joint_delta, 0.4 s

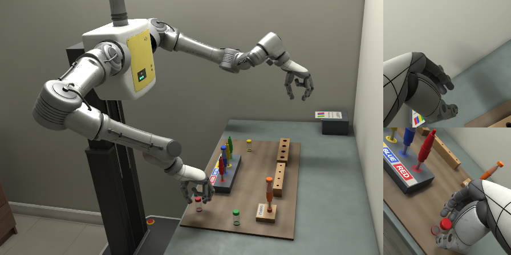R joints 27 90 -64 116 -137 23 -136, 432 -390 56, -1 0 -100, 94 33 -1, 32, tips 14 25 134, 26 73 135, 6 74 135, -11 44 71. L joints 58 26 -46 94 30 -91 59, 740 60 258, 0 0 -100, -100 0 0, 28, tips 15 -29 134, 26 -72 136, 7 -73 135, -11 -44 71. Torso joints 850. Camera 770 -1354 793, -29 86 -42, 95 28 -10

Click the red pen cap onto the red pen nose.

R492492504494488500505488t500504500i500492500m500492500r500500499 L500500500500500500500501t500500500i500500500m500501499r500500500
